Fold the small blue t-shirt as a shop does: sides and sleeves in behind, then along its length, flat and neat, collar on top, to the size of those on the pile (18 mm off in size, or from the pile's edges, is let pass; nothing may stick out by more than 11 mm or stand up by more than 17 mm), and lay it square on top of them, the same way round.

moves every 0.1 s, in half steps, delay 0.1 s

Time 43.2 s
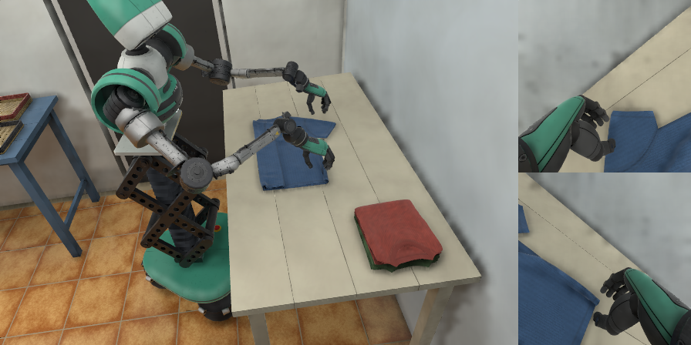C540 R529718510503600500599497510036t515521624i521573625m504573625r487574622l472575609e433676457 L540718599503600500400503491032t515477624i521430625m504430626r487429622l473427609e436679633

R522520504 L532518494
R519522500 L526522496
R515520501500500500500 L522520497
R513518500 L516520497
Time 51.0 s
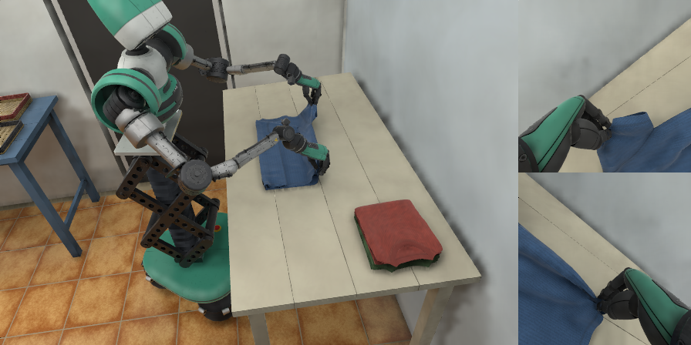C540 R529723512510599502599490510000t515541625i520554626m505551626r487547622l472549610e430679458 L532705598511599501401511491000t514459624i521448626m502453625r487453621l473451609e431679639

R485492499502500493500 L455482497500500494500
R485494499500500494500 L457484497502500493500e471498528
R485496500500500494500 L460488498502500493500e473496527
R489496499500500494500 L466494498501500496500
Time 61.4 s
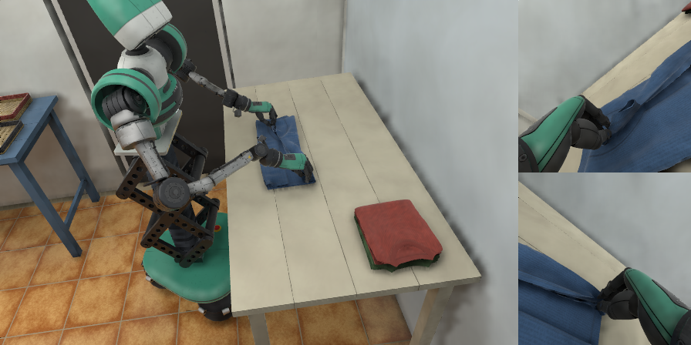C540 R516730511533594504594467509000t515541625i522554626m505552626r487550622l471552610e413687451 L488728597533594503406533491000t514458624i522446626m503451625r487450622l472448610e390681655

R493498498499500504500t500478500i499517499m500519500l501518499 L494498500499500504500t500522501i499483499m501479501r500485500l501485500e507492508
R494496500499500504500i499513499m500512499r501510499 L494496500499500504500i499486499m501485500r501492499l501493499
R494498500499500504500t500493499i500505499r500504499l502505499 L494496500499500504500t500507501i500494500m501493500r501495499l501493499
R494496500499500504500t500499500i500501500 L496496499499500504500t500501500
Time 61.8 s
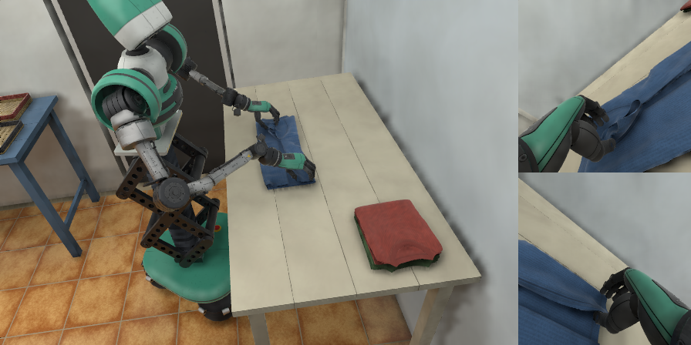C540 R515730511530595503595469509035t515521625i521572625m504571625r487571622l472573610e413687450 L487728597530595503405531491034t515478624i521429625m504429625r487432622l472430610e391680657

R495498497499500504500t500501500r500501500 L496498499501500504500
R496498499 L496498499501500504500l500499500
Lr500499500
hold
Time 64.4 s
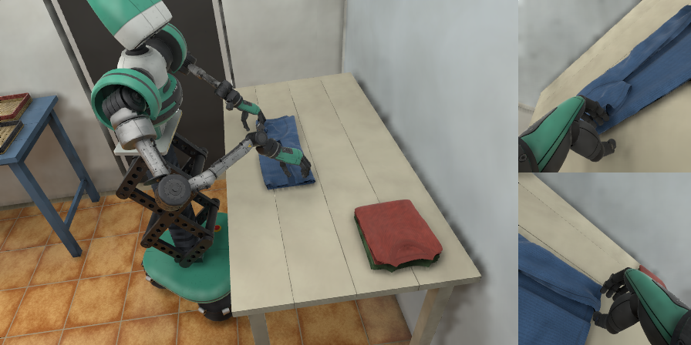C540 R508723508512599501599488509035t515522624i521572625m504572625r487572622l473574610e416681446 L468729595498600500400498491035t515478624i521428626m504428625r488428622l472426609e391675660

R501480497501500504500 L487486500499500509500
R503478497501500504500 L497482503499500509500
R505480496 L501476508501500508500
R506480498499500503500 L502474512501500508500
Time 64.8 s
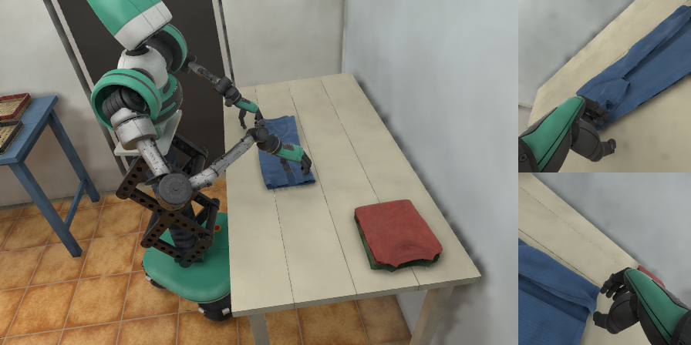C540 R509719507509600502599491509035t515522624i521572625m504572625r487572622l473574610e418680445 L465726595492600499401492491035t515478624i521428626m504428625r488428622l472426609e392673662

R504482499 L504474513500500506500
R504484499 L502476514500500506500
R502488499501500502500 L502482512e508478512
R502492499 L502488506499500503500
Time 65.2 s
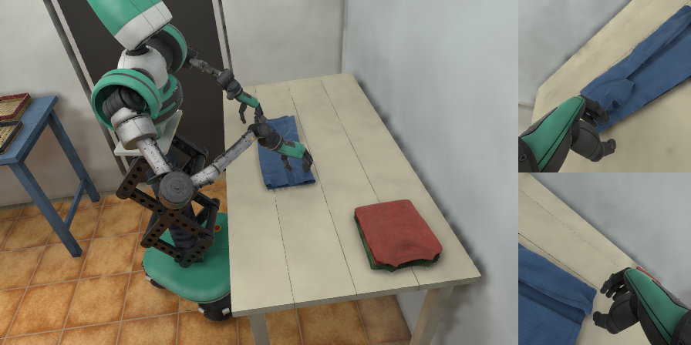C540 R510716507508600501599492509035t515522624i521572625m504572625r487572622l473574610e419678445 L465721598487599499401487491035t515478624i521428626m504428625r488428622l472426609e394670664

L501494502
hold
L500498500
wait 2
Rt515506500i501511501m500505502r500501500
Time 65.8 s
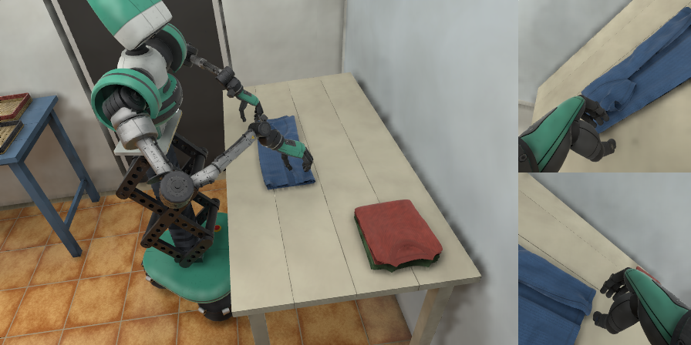C540 R510715507507600501599493509035t515522624i521572625m504572625r487572622l473574610e420678445 L465720598486599498401486491035t515478624i521428626m504428625r488428622l472426609e395668665

Rt540526492i502532497m500519504r499512502l498504499
Rt550546477i504555484m500553497r498530500l495515498
Rt535560461i504553477m500567482r496559485l491533489
Rt505558456i504537476m501555475r496556477l491536482
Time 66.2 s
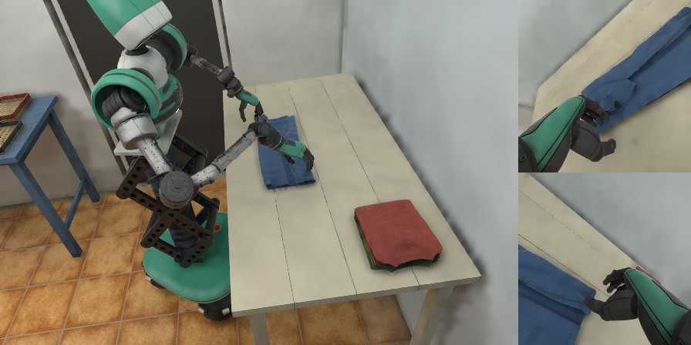C540 R510715507507600501599493509041t555545618i523605622m504596629r486586624l470580609e420678445 L465720598486599499401486491035t515478624i521428626m504428625r488428622l472426609e395668665

Rt488538470m501524484r498533482l493530480
Rt485518487i501506493m500510491
Rt491505499i500503497m500505494r500507493l499507493
Rt496502501l499503497
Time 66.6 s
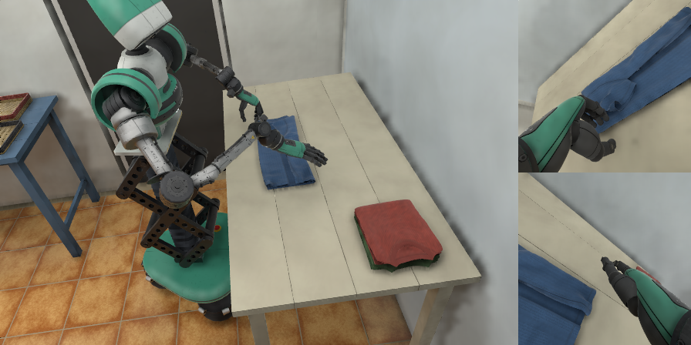C540 R510715507507600501599493509029t559602574i527642598m504650605r483639603l461621587e420678445 L465720598486599498401486491035t515478624i521428626m504428625r488428622l472426609e395668665

Lt515495501i500490500m500495501r500499500
Ri500500499r500501499 Lt540474492i502465496m499474503r499488502l499496500
Ri500501498m500501500l500501499 Lt551454477i504442482m499449498r498470500l495484498
Rt499501499i500500499 Lt535440461i504447477m500438484r496442485l491468490
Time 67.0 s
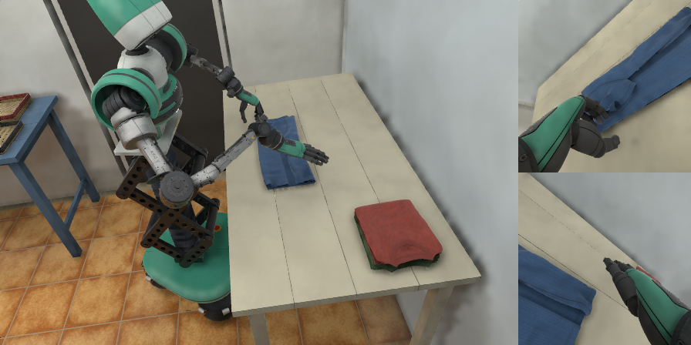C540 R510715507507600501599493509030t556603575i527643597m504653602r483645597l460623585e420678445 L465720598486599498401486491041t544464622i522404625m504411629r487420623l472423609e395668665

Rt501500499 Lt500440455i504465476m501453480r496444477l490462481
Rt500500499 Lt488461470i502485486r498468483l494473482
Lt491484486i501493493m500489491r499490492l497485487
Lt494495497m500491491r499493493l499493493
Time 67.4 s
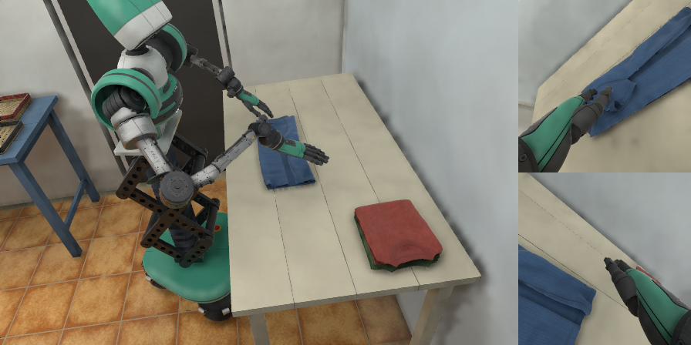C540 R510715507507600501599493509030t555604574i527643596m504654602r483645598l460624584e420678445 L465720598486599498401486491027t560398575i527358599m504354610r483361604l462383591e395668665

Lt496499501l499496496
R501500502500496500500 L503500501500504500500i500500499
R499500504500494500500 L507500502499506498500t498499500i500501500m500499499r500499499
R498502507501490497500 L513500502499510496500
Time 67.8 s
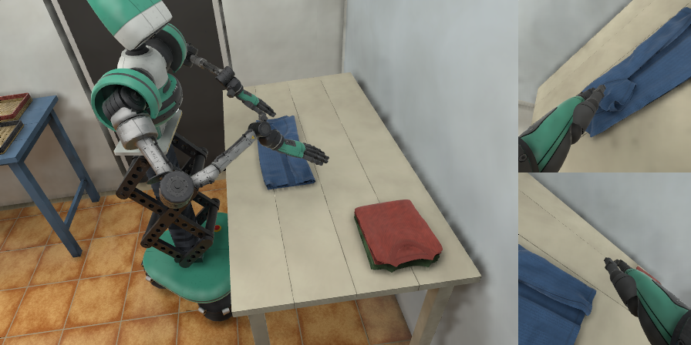C540 R510715507507600501599493510030t555604574i527643596m504654602r483645598l460624584e420678445 L466720598486599499401486492030t556397575i527356597m504347602r482355598l460378586e395667665

R499504511503486497500 L518502503498514494500
R499506515503480497500 L524502503498520492500i500499500
R500506519503476495500 L530504503496524493500t501500500
R498508520503472495500 L535504504495528491500
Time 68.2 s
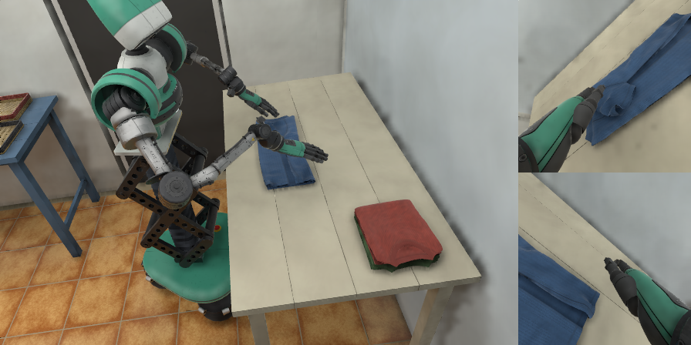C540 R509716510509600504597491520030t555604574i527643596m504654602r483645598l460624584e419678444 L469720599490599499401490502030t556396574i527356597m504346602r482355598l460378586e395665666

R498510521505470494500 L537504503494530489500t499500500
R498510521505468494500 L537506503496532489500t497499500
R499510523505468494500 L535508504496532489500t496499500
R497512524505466494500 L535508504494532489500t499500500
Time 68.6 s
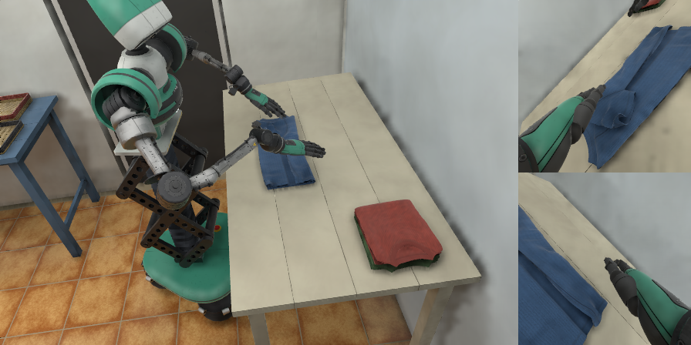C540 R509718514511599508590486541030t555604574i527643596m504654602r483645598l460624584e419677443 L477721599496600497403497524030t556396574i527356597m504346602r482355598l460378586e397661668

R497512524505466494500 L532508502494532487500
R498512521505468494500 L532508502494532487500
R498512521505468494500 L530508503494532489500t501500500
R498512521505468494500 L528510504494532489500
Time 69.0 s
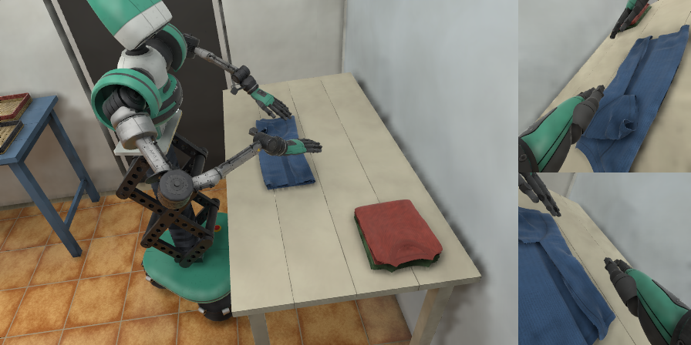C540 R509721520513598514576481563030t555604574i527643596m504654602r483645598l460624584e421675443 L485723600504600493413507549030t555396574i527356597m504346602r482355598l460378586e399659668

R498512520505468494500 L526510502494532489500
R498514520505466494500 L524510503494534489500
R500514519505466494500 L523510501494534489500
R498514521505468494500 L521512502494532489500
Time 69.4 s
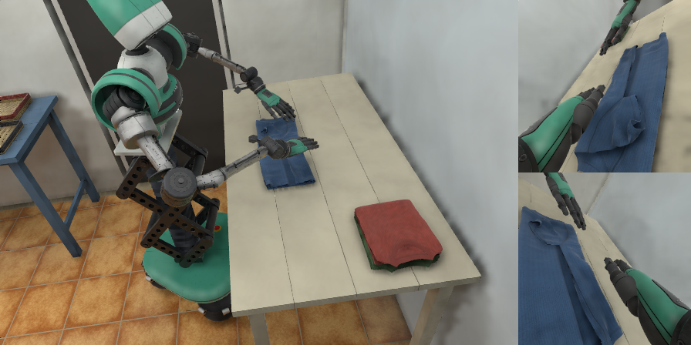C540 R509724524513597519560477577030t556604574i527643596m504654602r483645598l460624584e423674444 L490725600509599489425514565030t555396574i527356597m504346602r482355598l460378586e402659668

R498514521505470496500 L519512500495530491500
R498514521506470498500 L519514500494530494500
R498516521506472498500 L518512498492528494500
R499516523506472498500 L518514498491528497500
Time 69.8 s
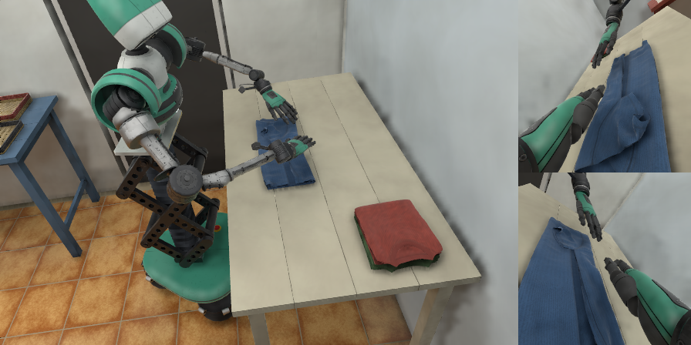C540 R508727529510596526538472588030t556604574i527643596m504654602r483645598l460624584e427677451 L495728600512598481445522580030t555396574i527356597m504346602r482355598l460378586e406667664

R499518523506472498500 L518514498491528497500
R499516523506472498500 L518518498492528496500
R499518523506472498500 L516518499492528496500
R500518521504472499500 L514518498492528496500
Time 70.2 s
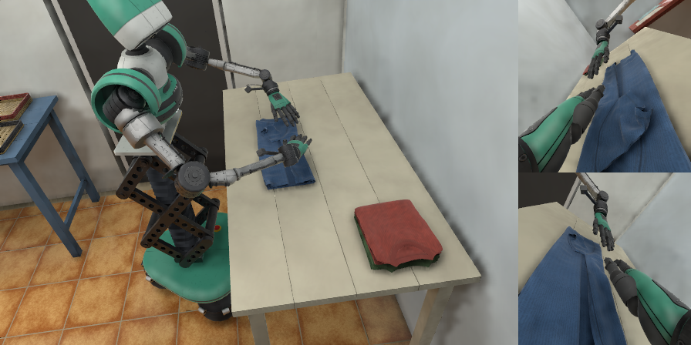C540 R508730534506595531522468592030t556604574i527643596m504654602r483645598l460624584e430679457 L499731599510596474460528587030t555396574i527356597m504346602r482355598l460378586e410673659

R499520517504472499500 L512520498492528496500
R500518515506474498500 L510520499492528496500
R499518511506474500500 L510520499492526496500
R500518506504478501500 L508522499493522498500
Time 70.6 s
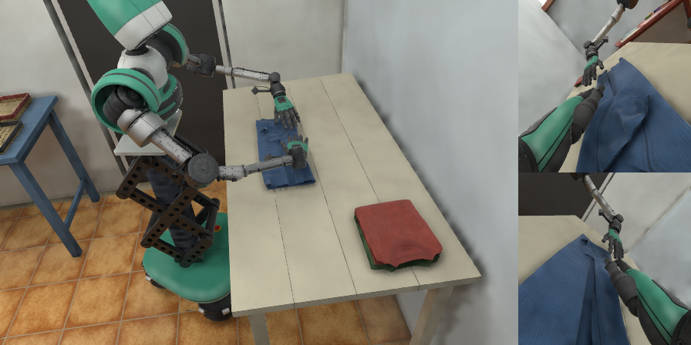C540 R508734538500593536503464593030t555604574i527643596m504654602r483645598l460624584e436680467 L501735599507594467480534592030t555396574i527356597m504346602r482355598l460378586e417678651

R501518504502484499500 L504522501496516499500
R501520502 L503524501
R502520499 L500526500500502500500
R504520499500500500500 L502524499
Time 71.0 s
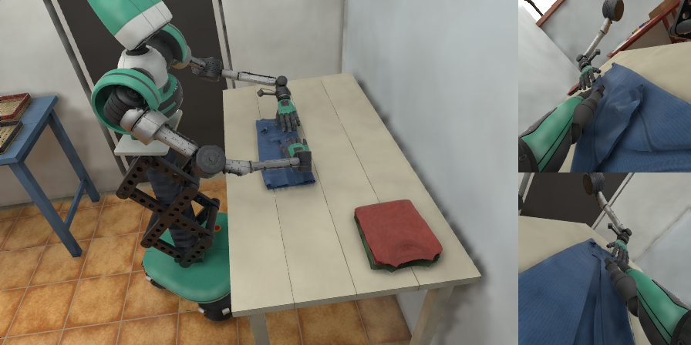C540 R508738539496593538491462592030t555604574i527643596m504654602r483645598l460624584e440678475 L502740599504593462491538592030t555396574i527356597m504346602r482355598l460378586e423680645

R506518500 L502520499
R508518499 L504516501
R508518499 L506514500
R509516501 L507510502
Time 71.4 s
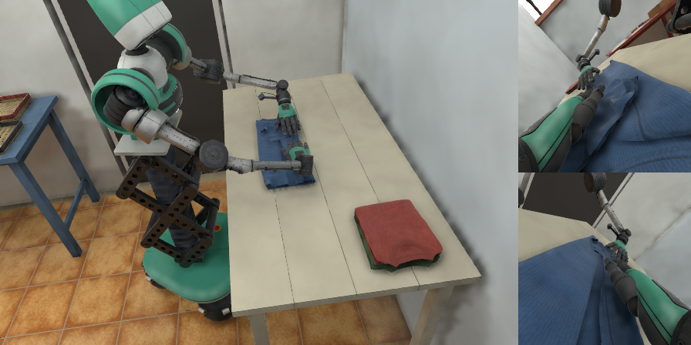C540 R509743539496592538491462592030t555604574i527643596m504654602r483645598l460624584e443676482 L503745598504593462491538592030t555396574i527356597m504346602r482355598l460378586e426682641

R509514501 L507508502
R509510501 L506506500
R506508500e524464555 L506504500
R503504501e516474537 L504502501
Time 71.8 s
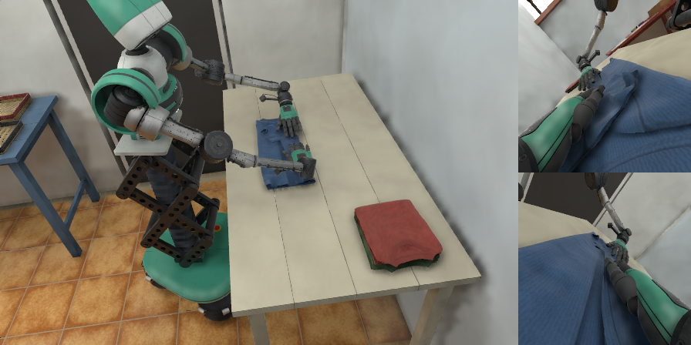C540 R510746539496592538491462592030t556604574i527643596m504654602r483645598l460624584e446673489 L504746599504593462491538592030t555396574i527356597m504346602r482355598l460378586e427682640

R500502500e504492511
R499502498
hold
hold
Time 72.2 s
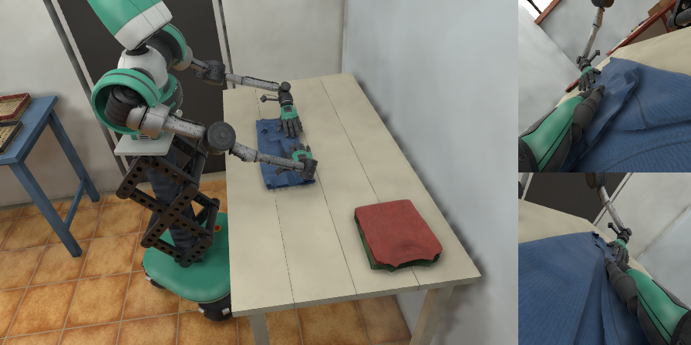C540 R511747539496592538491462592030t556604574i527643596m504654602r483645598l460624584e448670493 L505747599504593462491538592030t555396574i527356597m504346602r482355598l460378586e428682639

hold
hold
hold
Re494508489 L502500499
R497502499500502500500 L502502499
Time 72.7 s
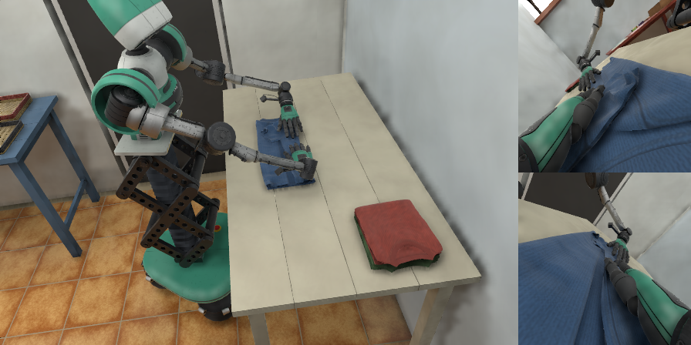C540 R511747539496593538491462592030t555604574i527643596m504654602r483645598l460624584e448670493 L505747599504593462491538592030t555396574i527356597m504346602r482355598l460378586e428682639

R497506499e492510488 L504504499
R497508499502502499500e501498508 L504504499497500499500
R501504502504504499500e505492515 L504506501
R500506500 L503506503498500501500
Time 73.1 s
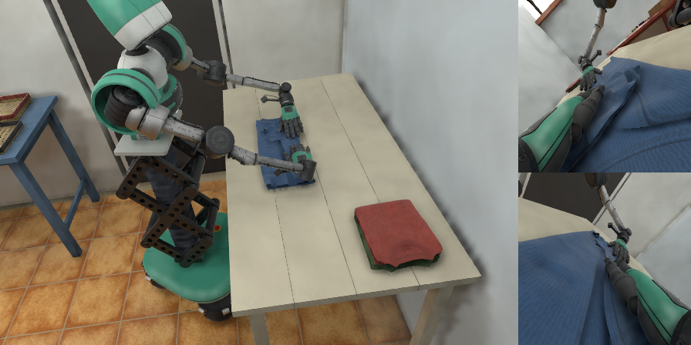C540 R510748539497592539493461592030t555604574i527643596m504654602r483645598l460624584e447672492 L506748599504592461491539592030t555396574i527356597m504346602r482355598l460378586e429682638

R500504500502504499500 L504504501
R497506499e495510491 L504504499
R497506499e494512487 L502504499497500499500
R499504498500502500500e496508493 L503504501
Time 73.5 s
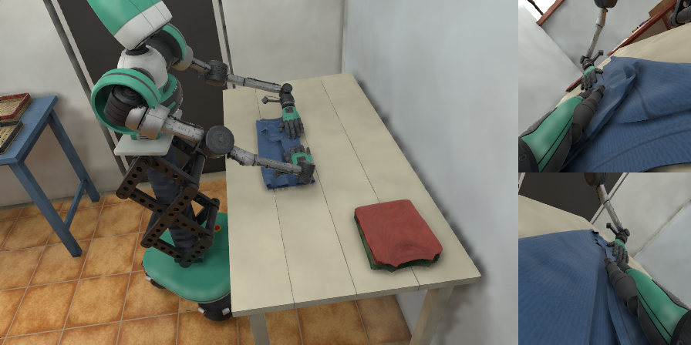C540 R510749539497592540495460592030t555604574i527643596m504654602r483645598l460624584e446673491 L507749599504592460491540591030t555396574i527356597m504346602r482355598l460378586e431682636

hold
hold
hold
hold
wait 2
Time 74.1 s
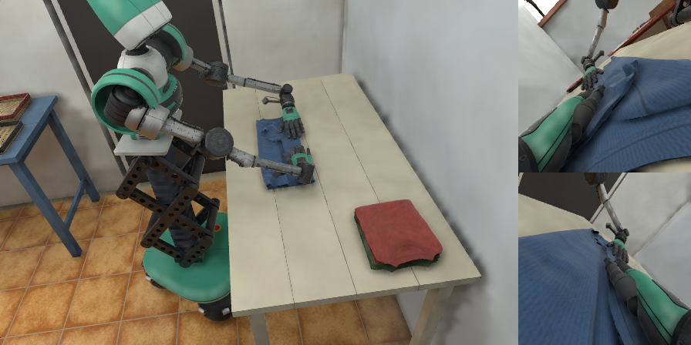C540 R510749539498592540495460592030t556604574i527643596m504654602r483645598l460624584e446673491 L507749599504591460492540591030t555396574i527356597m504346602r482355598l460378586e431682635

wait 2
L500500500
R501500502500502500500 L502500499
R503500501 L504500501
R504500499502504499500 L506500500
R506498500502504499500 L506500500
R504502499500504500500 L506500500
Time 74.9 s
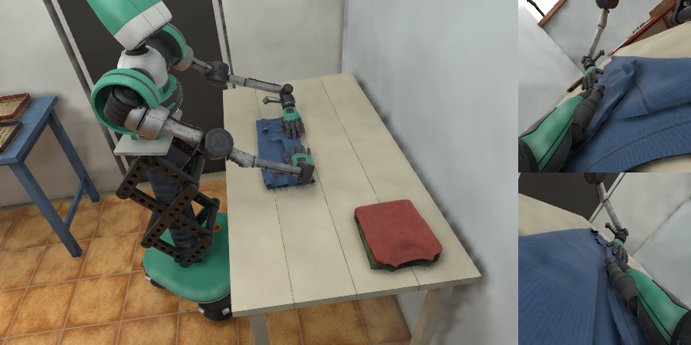C540 R511749539499591540497460591030t556604574i527643596m504654602r483645598l460624584e445674490 L508749599504591460492541591030t555396574i527356597m504346602r482355598l460378586e433681634

R504498501 L506500500
R502500499500502500500 L507500502
R504500501500504500500 L507500502
L506500500
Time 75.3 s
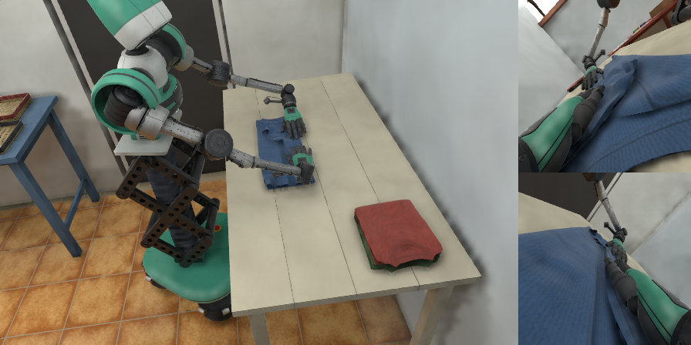C540 R512749539499591540499460591030t556604574i527643596m505654602r483645598l460624584e445674490 L509749599504591460492541591030t555396574i527356597m504346602r482355598l460378586e434681633

R504500499500504500500m500499501 L506500500
R504500499 L506500500
R503500501502502499500 L504500501
R503500501502502499500 L503500501m500501501
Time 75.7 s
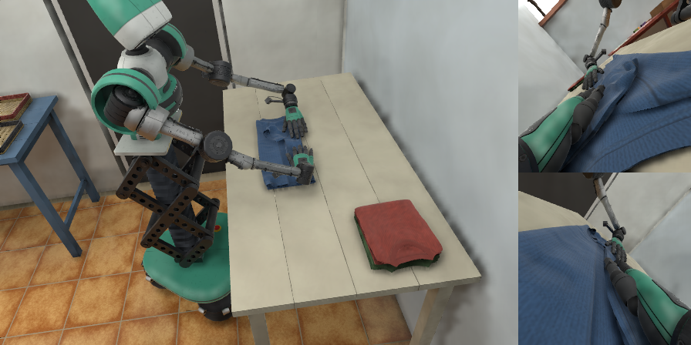C540 R512750539500591540501460591030t556604574i527643596m505654602r483645598l460624584e445674489 L510749599504591460492541591030t555396574i527356597m504346601r482355598l460378586e437680631

L503500501
hold
hold
L500500500498500501500
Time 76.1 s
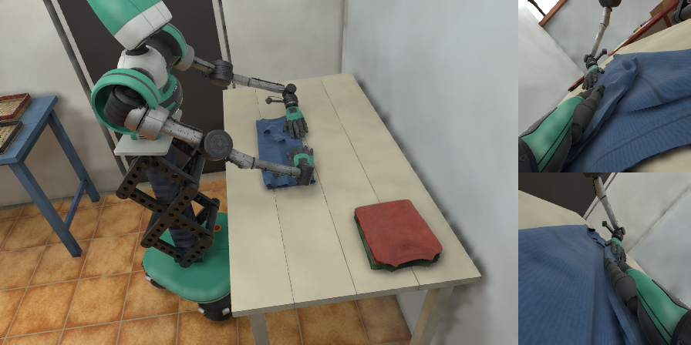C540 R513750539501591541502459591030t556604574i527643596m505653602r483645598l460624584e445674490 L511749599504591460492541591030t555396574i527356597m505346602r482355598l460378586e437679631

hold
L500500500500500500500
hold
Lm499501501
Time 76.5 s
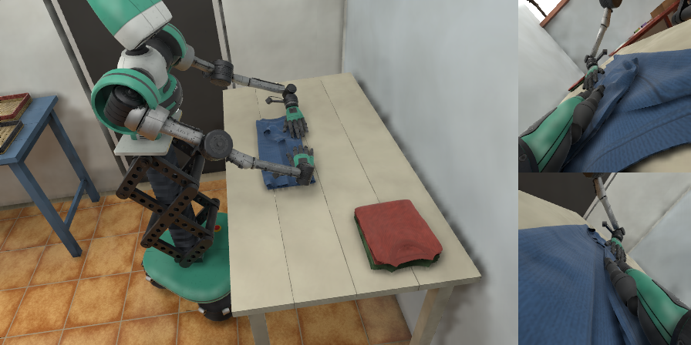C540 R513750539501591541502459591030t556604574i527643596m505653602r483645598l460624584e445674490 L511749599504591459492541591030t555396574i527356597m505346602r482355598l460378586e438679630

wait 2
L500502500
R498502501 L500504500m500501501
L500504500
R500504500e510484520 L500504500
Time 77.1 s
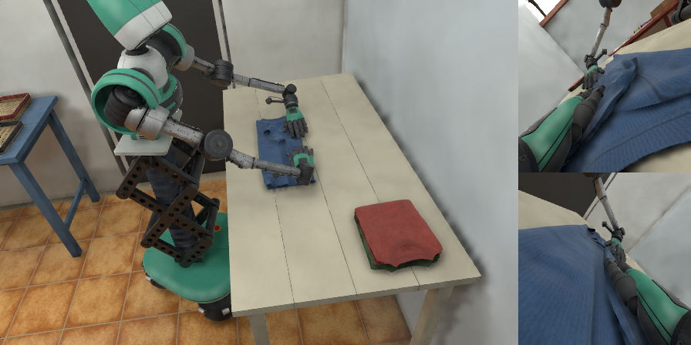C540 R513750539501591541502459591030t556604574i527643596m505653602r483645598l460624584e445674490 L511750599504591459492541591030t555396574i527356597m504347602r482355598l460378586e438679630

Re511484522
Li500500499
R500500500 Li500500499
Li500500499
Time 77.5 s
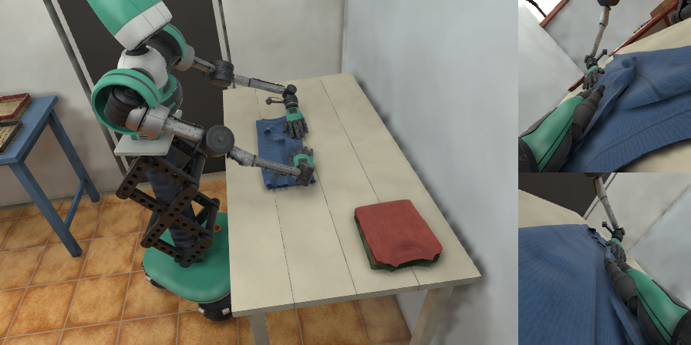C540 R513750539501591541502459591030t556604574i527643596m505654602r483645598l460624584e446672493 L511750599504591459492541591030t555396574i527356597m504346601r482355598l460378586e438679630

Li500500499
Li500500498m501502502
R503496501498500501500m499499500e491514478 L500496500i500500498
R500488500e479528454 L500490500503500501500i500500497
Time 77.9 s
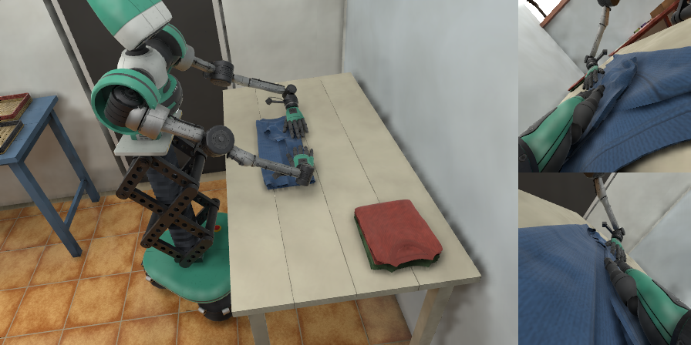C540 R513750539501591541502459591030t556604574i527643596m505654602r483645598l460624584e446672493 L511750599504591459492542591029t555396574i527357598m505347602r482355598l460378586e438679630

R497476499498500501500 L500478500504500501500i500499496m500501502
R498464501498500501500 L500466500504500501500i500497494
R494460502496500501500m501500500 L500458500504500501500i500499500m499499500
R494460500496500499500 L499456498504500501500i500502503m500499499
